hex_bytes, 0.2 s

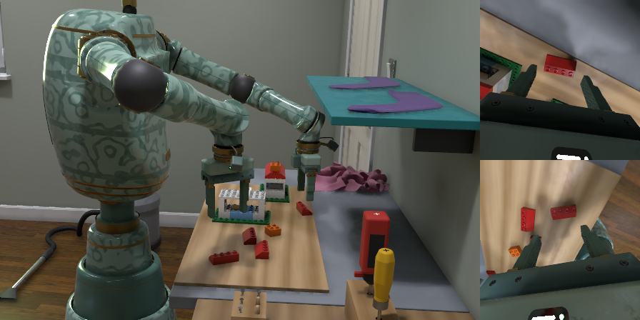R -19 420 1153, 1 100 1, -89 1 -46, 70. L 203 480 1485, 0 100 2, 18 2 -98, 78. Base. Camera 551, 1 25 97, 100 -2 0

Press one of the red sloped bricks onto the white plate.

8A28767ED7FE80D8B55D08058118108008008004A7800800800
